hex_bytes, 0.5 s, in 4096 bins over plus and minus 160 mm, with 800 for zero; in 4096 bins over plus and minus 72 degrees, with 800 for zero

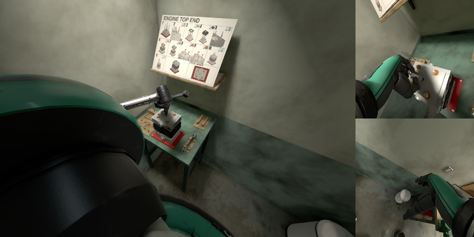R 579 146 -105, 0 100 0, 68 0 73, 96, tips 15 -12 123, 21 106 124, 4 106 125, -13 107 122, -28 104 102. L -74 461 517, -3 100 4, 29 5 -96, 1, tips 18 -35 106, 19 -55 108, 6 -45 62, -10 -43 56, -22 -42 51. Base. Head 43 45. Camera 679, 0 71 71, 100 0 0

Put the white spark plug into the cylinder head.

800800800800800800000800800800800800800800800800800800800800800800802806868800800800FFF800800800800800800800800800800800800800800800800800800800800
